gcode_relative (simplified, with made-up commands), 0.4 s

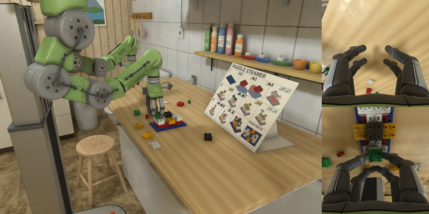R 387 -10 932, 1 0 -100, 12 -99 0, 25, tips 18 -20 146, 18 21 146, -18 5 145, -18 -4 145. L 371 456 956, 0 0 -100, 63 78 0, 42, tips 19 29 147, 18 -29 147, -18 -29 147, -18 29 146. Base. Camera 132 -988 1360, 26 89 -36, 96 -29 -2

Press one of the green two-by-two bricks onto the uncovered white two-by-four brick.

T1 G91 G1 X0.0 Y-1.1 Z-8.1 A0.0 B0.0 C0.0 S9.9
T2 G91 G1 X0.0 Y0.0 Z0.0 A0.0 B0.0 C0.0 S42.4
